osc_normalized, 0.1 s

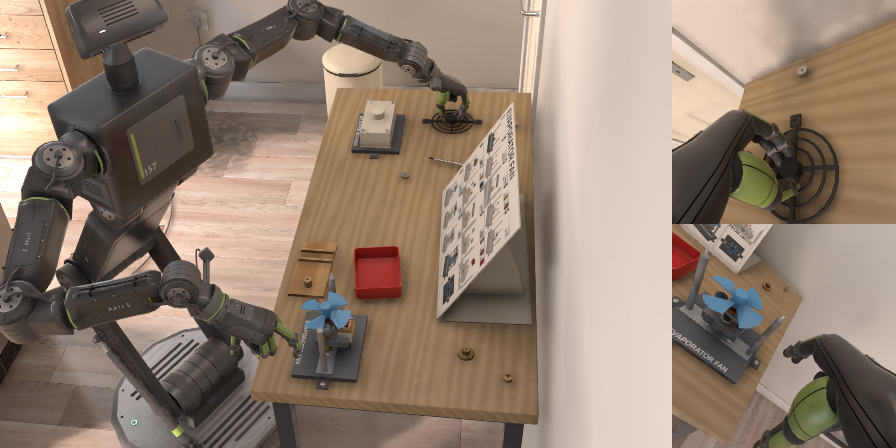R 543 -212 981, 8 4 -100, 84 54 9, 96, tips 15 -12 123, 23 106 124, 6 106 125, -10 40 66, -22 39 60. L 361 751 880, 1 0 -100, -56 -83 0, 18, tips 15 -30 124, 24 -64 125, 6 -63 125, -10 -41 57, -21 -40 52. Base. Camera 1350 -926 2193, -49 58 -65, 80 60 -7

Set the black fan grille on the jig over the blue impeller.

[0.000, 0.000, 0.000, 0.000, 0.000, 0.000, -1.00, 0.000, 0.000, 0.000, 0.000, 0.000, 0.000, 0.000, 0.000, 0.000, 0.000, 0.000, 0.000, 0.000, 0.000, 0.000, 0.000, 0.000, 0.000, 0.000, 0.000, 0.000, 0.93, 0.000, 0.000, 0.000, 0.000, 0.000, 0.000, 0.000, 0.000, 0.000, 0.000, 0.000, 0.000, 0.000, 0.000, 0.000, 0.000, 0.000, 0.000]
